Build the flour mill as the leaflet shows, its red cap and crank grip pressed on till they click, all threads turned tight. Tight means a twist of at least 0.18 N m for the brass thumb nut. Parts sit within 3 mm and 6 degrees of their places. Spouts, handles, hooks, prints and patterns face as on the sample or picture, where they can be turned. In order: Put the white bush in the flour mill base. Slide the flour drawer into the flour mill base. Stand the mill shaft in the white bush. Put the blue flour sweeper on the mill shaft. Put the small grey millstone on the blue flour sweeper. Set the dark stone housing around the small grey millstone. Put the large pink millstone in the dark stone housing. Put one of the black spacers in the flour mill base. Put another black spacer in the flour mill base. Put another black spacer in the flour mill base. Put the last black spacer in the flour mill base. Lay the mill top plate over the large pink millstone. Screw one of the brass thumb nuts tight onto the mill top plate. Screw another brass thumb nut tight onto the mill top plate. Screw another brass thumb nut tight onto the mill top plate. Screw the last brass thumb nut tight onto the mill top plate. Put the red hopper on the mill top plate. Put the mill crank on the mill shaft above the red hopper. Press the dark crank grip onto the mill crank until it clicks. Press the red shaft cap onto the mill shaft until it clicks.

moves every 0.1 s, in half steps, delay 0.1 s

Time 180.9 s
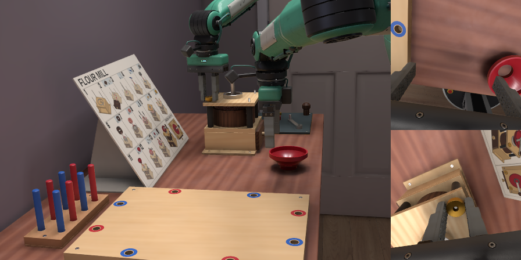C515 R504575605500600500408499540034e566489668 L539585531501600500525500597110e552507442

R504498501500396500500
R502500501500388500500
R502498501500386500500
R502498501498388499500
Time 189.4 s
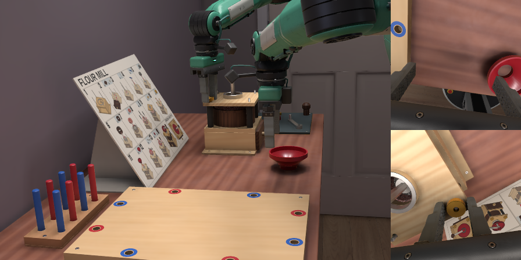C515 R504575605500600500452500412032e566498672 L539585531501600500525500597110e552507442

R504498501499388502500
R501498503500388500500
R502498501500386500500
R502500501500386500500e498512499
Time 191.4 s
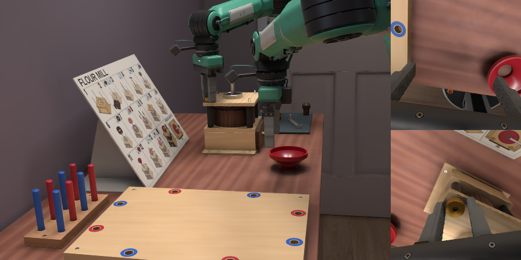C515 R504575605500600500456500590032e566508675 L539585531501600500525500597110e552507442

R502498501499464502500e499496497
R501498503499482502500
hold
hold
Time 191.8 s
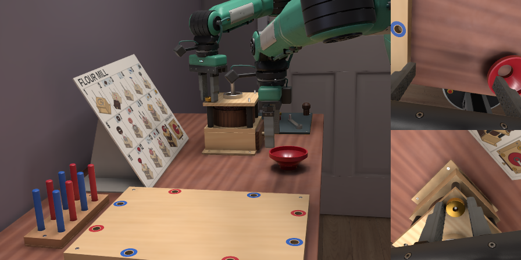C515 R504575605499600500432500574032e566507675 L539585531501600500525500597110e552506442

hold
R502500501500528500468
R504498501500558500500
R504498501500574500500
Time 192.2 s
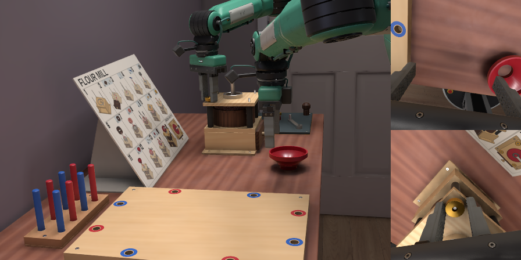C515 R504575605500600500442500582025e566507675 L539585531501600500525500597110e552506442

R503498503500580500500
R503498503500580500500
R503498503500580500500
R503498503500582500500
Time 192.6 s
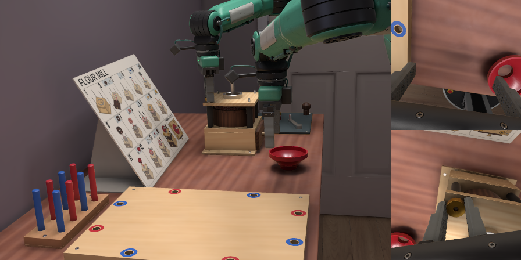C515 R504575605499600500496500600025e566507674 L539585531501600500525500597110e552506442

R503498503500584500500
R503498503500582500500
R503498503500582500500e497490492
R503498503501582498500
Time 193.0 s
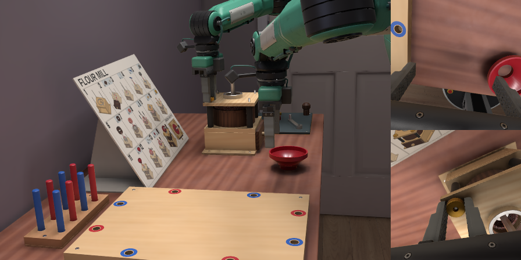C515 R504575605499600500553501584025e566507674 L539585531501600500525500597110e551506442

R503498503501582498500
R503498503500582500500
R503498503500582500500
R503498503501582498500
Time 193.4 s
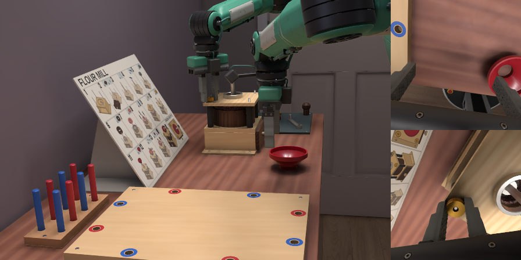C515 R504575605499600500592501539025e566505674 L539585531501600500525500597110e552507442

R503498503501582498500
R503498503501582498500
R503498503501580498500
R503498503501582498500
